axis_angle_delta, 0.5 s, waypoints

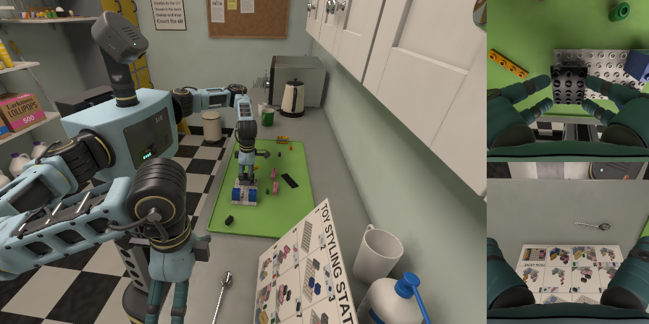R 466 -351 223, 0 0 -100, -25 97 0, 112, tips 19 -95 113, 19 94 113, -19 94 113, -19 -94 113. L 367 215 45, -1 3 -100, 27 -96 -3, 40, tips 19 27 112, 19 -29 113, -19 -29 113, -19 27 111. Base. Camera 646 -520 636, -31 77 -55, 93 37 0

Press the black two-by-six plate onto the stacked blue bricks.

right position: 0.0 0.0 0.0; index: 0.0 0.0 0.0; middle: 0.0 0.0 0.0; ring: 0.0 0.0 0.0
left position: 8.7 4.2 1.9; rotation: -0.03 -0.01 -1.00 31.5; gripper: 3.9; thumb: 0.0 0.1 0.0; index: 0.0 0.1 -0.1; middle: 0.0 0.1 -0.1; ring: 0.0 0.1 0.0
